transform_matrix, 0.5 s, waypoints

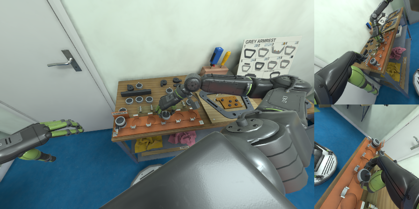R 329 -237 67, -2 -1 -100, 37 93 -1, 42, tips 16 20 124, 24 76 125, 7 77 125, -10 43 56, -22 42 51. L 334 170 197, 10 -29 -95, -33 89 -31, 96, tips 15 12 123, 21 -106 124, 4 -106 125, -13 -107 122, -28 -104 102. Base. Head -30 52. Camera 86 -38 553, 53 -31 -79, -50 -87 0
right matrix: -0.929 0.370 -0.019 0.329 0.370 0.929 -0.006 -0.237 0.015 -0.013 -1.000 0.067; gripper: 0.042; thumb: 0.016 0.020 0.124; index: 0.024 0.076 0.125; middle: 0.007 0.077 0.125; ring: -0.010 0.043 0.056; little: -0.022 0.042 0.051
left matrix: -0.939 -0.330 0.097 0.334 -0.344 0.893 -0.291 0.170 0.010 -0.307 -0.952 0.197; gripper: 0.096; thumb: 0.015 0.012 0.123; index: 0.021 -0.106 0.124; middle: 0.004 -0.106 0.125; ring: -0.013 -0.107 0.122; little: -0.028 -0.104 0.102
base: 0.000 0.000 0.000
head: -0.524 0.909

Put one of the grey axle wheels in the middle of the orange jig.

right matrix: -0.929 0.369 -0.019 0.330 0.369 0.929 -0.007 -0.236 0.015 -0.013 -1.000 0.036; gripper: 0.027; thumb: 0.018 0.052 0.114; index: 0.021 0.058 0.121; middle: 0.006 0.060 0.120; ring: -0.010 0.043 0.055; little: -0.021 0.041 0.052
left matrix: -0.934 -0.344 0.100 0.335 -0.358 0.888 -0.288 0.170 0.010 -0.305 -0.952 0.196
